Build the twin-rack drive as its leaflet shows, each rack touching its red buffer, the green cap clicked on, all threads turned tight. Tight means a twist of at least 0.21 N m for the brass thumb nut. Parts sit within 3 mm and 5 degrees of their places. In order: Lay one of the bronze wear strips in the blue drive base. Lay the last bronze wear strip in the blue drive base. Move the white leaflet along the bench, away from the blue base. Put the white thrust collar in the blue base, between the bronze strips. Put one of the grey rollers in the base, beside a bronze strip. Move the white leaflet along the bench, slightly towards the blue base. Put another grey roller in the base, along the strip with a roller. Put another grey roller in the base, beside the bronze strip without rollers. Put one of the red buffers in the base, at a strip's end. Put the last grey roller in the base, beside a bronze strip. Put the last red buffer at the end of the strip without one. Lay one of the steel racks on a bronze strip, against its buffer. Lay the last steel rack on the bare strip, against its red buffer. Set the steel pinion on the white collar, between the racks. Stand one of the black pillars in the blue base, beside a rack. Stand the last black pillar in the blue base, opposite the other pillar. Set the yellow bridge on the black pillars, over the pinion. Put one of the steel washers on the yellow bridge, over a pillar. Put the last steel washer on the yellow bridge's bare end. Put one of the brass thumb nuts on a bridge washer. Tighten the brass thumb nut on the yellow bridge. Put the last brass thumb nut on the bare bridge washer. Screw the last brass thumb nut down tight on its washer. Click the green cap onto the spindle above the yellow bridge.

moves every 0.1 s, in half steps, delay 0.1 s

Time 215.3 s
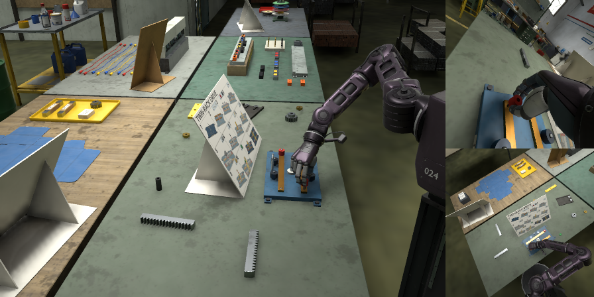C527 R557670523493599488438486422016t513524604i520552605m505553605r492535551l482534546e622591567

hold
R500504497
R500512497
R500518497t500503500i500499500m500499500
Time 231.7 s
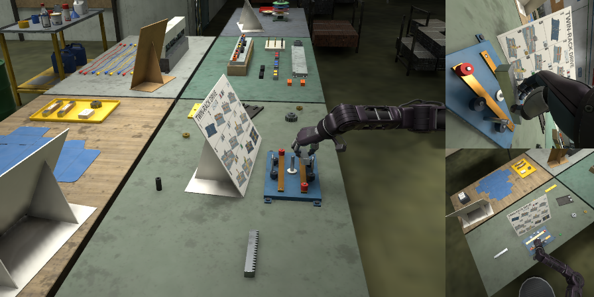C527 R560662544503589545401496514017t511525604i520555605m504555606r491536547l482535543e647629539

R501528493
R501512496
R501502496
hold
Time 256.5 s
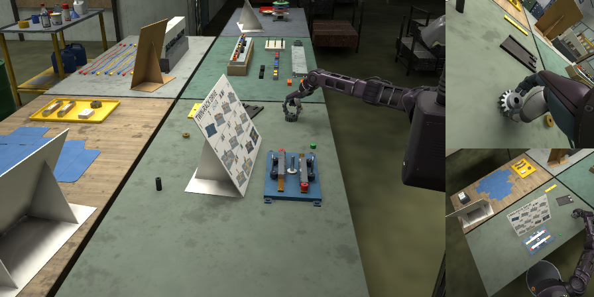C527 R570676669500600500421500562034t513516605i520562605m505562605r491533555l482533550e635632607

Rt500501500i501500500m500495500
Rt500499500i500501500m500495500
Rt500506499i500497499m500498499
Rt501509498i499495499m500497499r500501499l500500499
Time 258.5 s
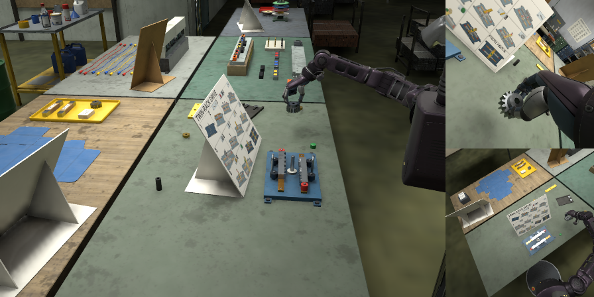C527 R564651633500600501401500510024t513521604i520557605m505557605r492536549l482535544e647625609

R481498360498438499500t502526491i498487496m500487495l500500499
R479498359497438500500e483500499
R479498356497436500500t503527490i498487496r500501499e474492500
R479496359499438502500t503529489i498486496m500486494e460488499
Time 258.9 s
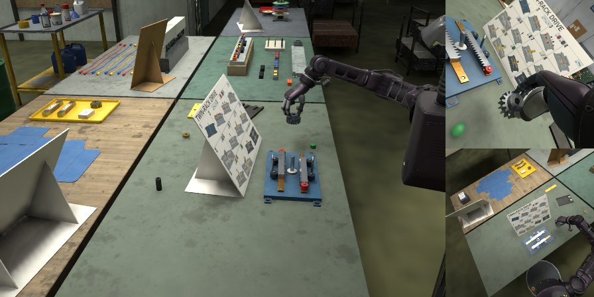C527 R560651603500600501407500463023t513521604i520557605m505557605r492536548l482535544e644626609

R479498359497438500500e447488496
R479496359497438500500e437484493
R479496359498436499500e429482490
R480498364500440500500e423484485
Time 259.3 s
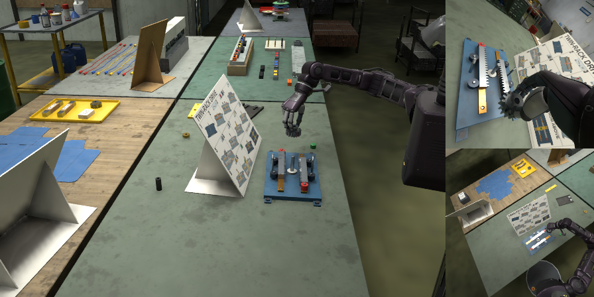C527 R556651575500600500431500428023t513521604i520556605m505557605r492536548l482535543e633623608

R483498377499446502500e424480481
R485498399497456500500e436488480
R491500424497466500500e446494481
R494508452500480500500
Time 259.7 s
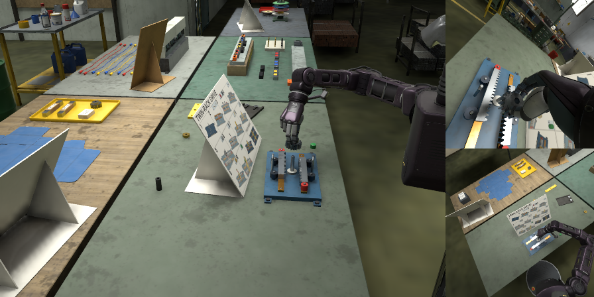C527 R553652555500600500456500410023t513521604i520557605m505557605r492536548l482535543e620621604

R497516475500490500500
R499516489
hold
R502500497
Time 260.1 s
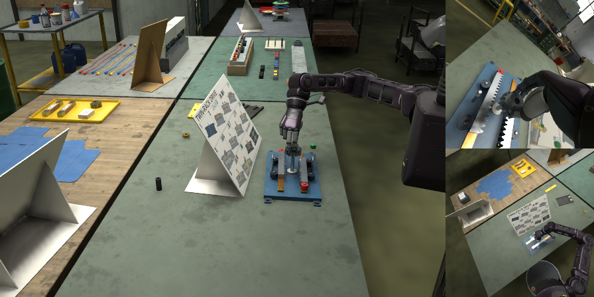C527 R552655552500600500461500408023t513521604i520557605m505557605r492536548l482535543e617622603

R502498497
hold
hold
R501500496498500499500
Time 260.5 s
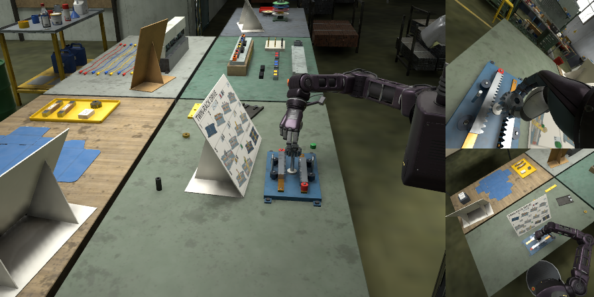C527 R553655552500600500460500408023t513521604i520557605m505557605r492536548l482535543e617622603

R499500494495502496500
R498502493492504497500
R499502494494504498500
R501504496
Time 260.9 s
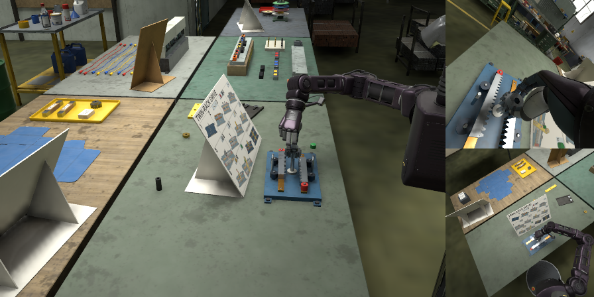C527 R552656552502600496459497409023t513521604i520557605m505557605r492536548l482535543e617623603

R501504498
R500506497
R500504497
R501502496
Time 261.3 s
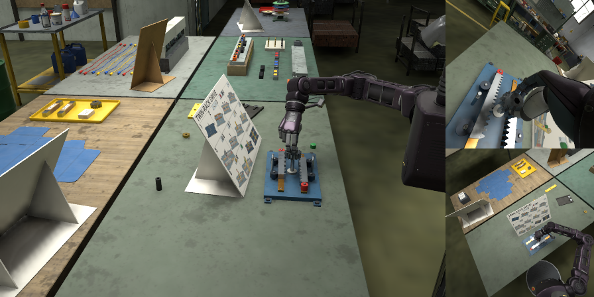C527 R552657552503600496458497409023t513521604i520556605m505557605r492536548l482535543e617624603

hold
hold
hold
R501508498
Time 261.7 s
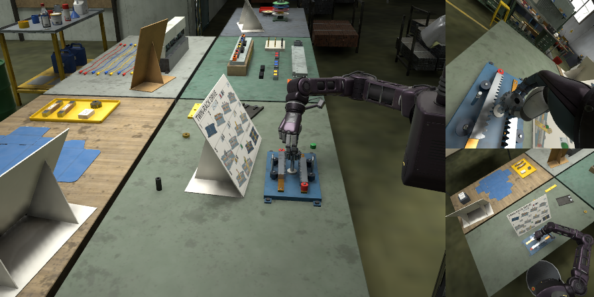C527 R552657551503600496458497409023t513521604i520556605m505557605r492536548l482535543e617624603

R501518498
R501528498
R501530498499500502500
R502526497
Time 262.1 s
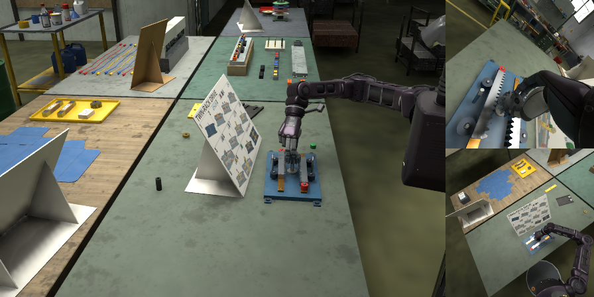C527 R552662552503600496458497409023t513521604i520556605m505557605r492536548l482535543e618626603

R500518497
R500512497
R500508497
hold
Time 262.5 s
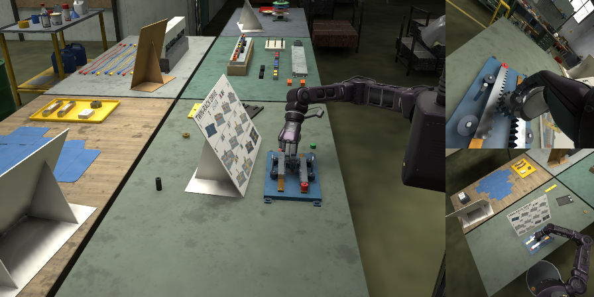C527 R552666552502600495458496409023t513521604i520557605m505557605r492536548l482535543e618629603

hold
hold
R502504497t503528489i497485495r500500499l500501499
R502514497502500501500t502522493i498489497m499489496l500500499
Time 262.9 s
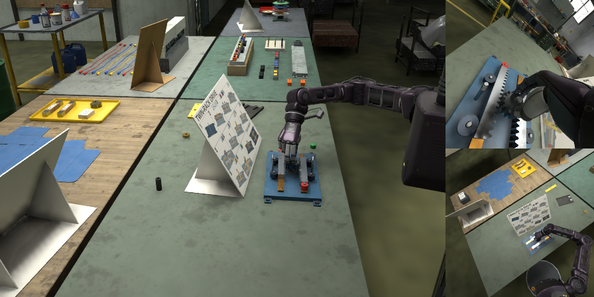C527 R552666552502600495458496409023t513521604i520557605m505557605r492536548l482535543e618629603

R501518498t501508498i499496499m500496499l500499500
R500516497t500499500i501501500m500501500r500500501l500499501
R500508497t500497500i500503500m501503500l500500501
Rt500496500i500505500m500505500
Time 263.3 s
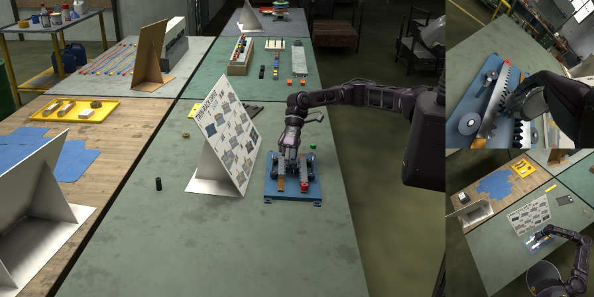C527 R552670552501600496458497409028t513518605i521558606m505559605r492536548l481534544e619630603

Rt500490500i500511500m500511500r500500502l501499503
Rt500492500i500508500m500508500r500498505l500500503
Rt500496500r500499503l500500503
Rr499500503l500500502
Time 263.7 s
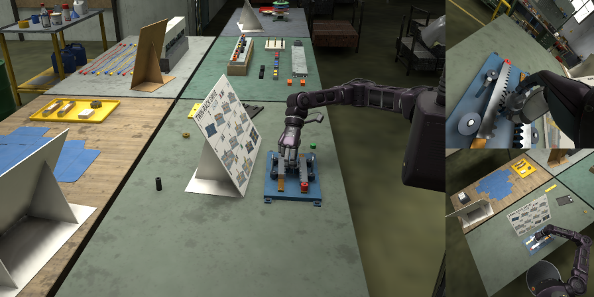C527 R552670552501600496458497409045t513510605i520568606m505568606r492535552l481534547e619630603

Rr500499503l501499503
R502492497
R501478498r500499502
R502458501t500505500i500495500m500494500
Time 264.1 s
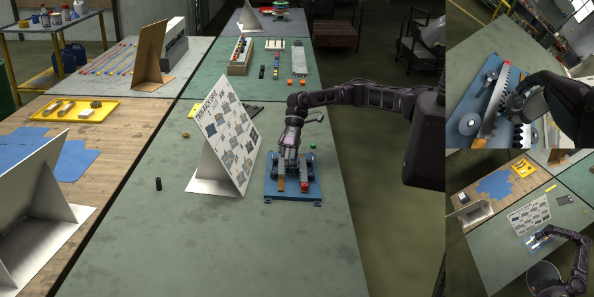C527 R552668552502600496458497409045t513511605i520568606m505568606r492534555l482533549e619630603

R502436507500504500500e502466507
R507436523499512502500t500505500i500495500
R512454546499524502500t500503499i499497499m500498499
R521478573498538503500t500509499i499494499m500495499r500500499l500500499
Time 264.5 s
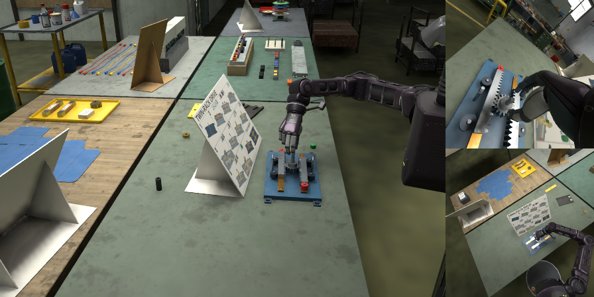C527 R553658556500600495451496413033t513516604i520562605m505562605r492534555l482533550e623624605

R527490598496550505500t500502500i500498500m500498500r500500501l500500501
R532498617495558506500t499499500i500501500m500501500r500500501l500500501
R535500627495562506500
R535500630497566508500
